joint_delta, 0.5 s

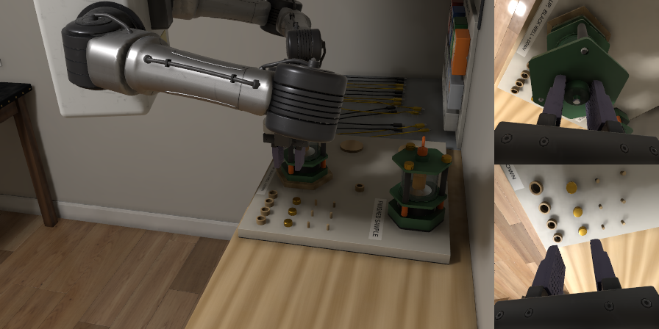R joints 86 31 -109 127 74 -75 27, 357 -85 164, 0 0 -100, 95 -31 0, 34. L joints 70 33 -85 121 72 -93 12, 397 86 187, 0 -1 -100, 97 26 -1, 28. Torso joints 534. Base. Camera 339 -1117 728, -6 87 -48, 100 4 -6

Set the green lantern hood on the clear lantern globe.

L500499497501498498496472 B500500500
